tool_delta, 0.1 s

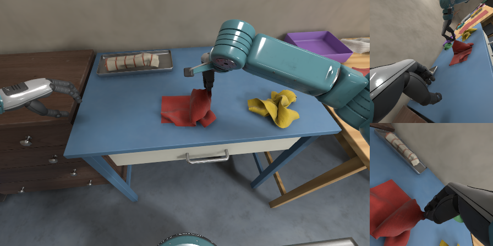R 72 372 417, 4 100 4, -10 -3 99, 0, tips 14 35 124, 21 47 124, 4 46 125. L -322 367 322, 28 91 31, -61 42 -67, 36, tips 15 -21 124, 21 -72 125, 4 -72 125. Base. Head -6 54. Camera 1263, 0 81 58, 100 0 0

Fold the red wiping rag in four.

R479499504500505500501t503515495i499491497m500497498 L500500500500500500501t500500500i500501500m500501500 B500500500
